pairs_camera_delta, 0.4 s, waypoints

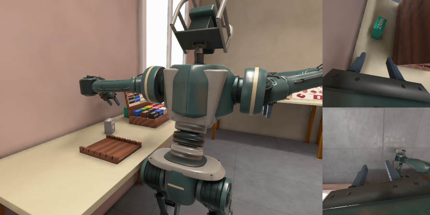R 607 40 1032, -1 98 22, -22 21 -95, 51. L -341 -27 1305, 32 66 68, 89 3 -45, 60. Base. Camera 405, 2 -98 -22

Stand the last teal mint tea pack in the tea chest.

R: position x=+0 y=+0 z=+0 | L: position x=+63 y=-16 z=+136 rotation rx=+3.5 ry=+4.7 rz=+4.0 | base forward=+0 left=+0 turn_left=+0.0
